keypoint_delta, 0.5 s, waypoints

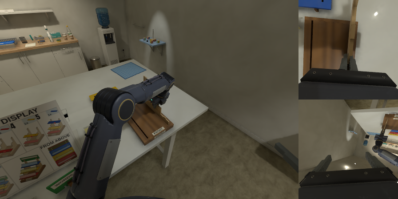R 395 282 161, -3 16 99, -94 34 -9, 110. L 39 529 552, -17 96 23, 81 0 58, 6. Base. Head 5 41. Camera 614, 0 65 76, 100 0 0

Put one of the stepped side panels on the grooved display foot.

R500500500500500500500500500 L500503500495501497504501503 B500500500
